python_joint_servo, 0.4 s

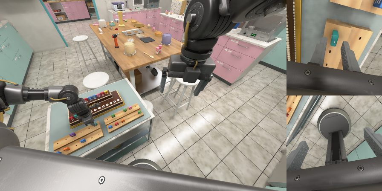R joints 156 8 -127 122 -34 43 -156, 377 -86 499, 0 0 -100, 0 -100 0, 110. L joints 81 63 -114 118 -63 -19 90, 368 405 106, 0 0 -100, -78 -62 0, 29. Torso joints 859. Camera 126 11 751, 64 9 -77, 13 -99 0
right.servo_j([2.717, 0.148, -2.212, 2.137, -0.599, 0.756, -2.714])
right.gripper.move(0.110)
left.servo_j([1.405, 1.094, -1.992, 2.058, -1.092, -0.323, 1.571])
left.gripper.move(0.029)
torso.move(0.859)

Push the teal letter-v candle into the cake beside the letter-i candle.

right.servo_j([2.716, 0.147, -2.212, 2.136, -0.599, 0.757, -2.715])
left.servo_j([1.350, 1.077, -1.997, 2.006, -1.037, -0.343, 1.517])
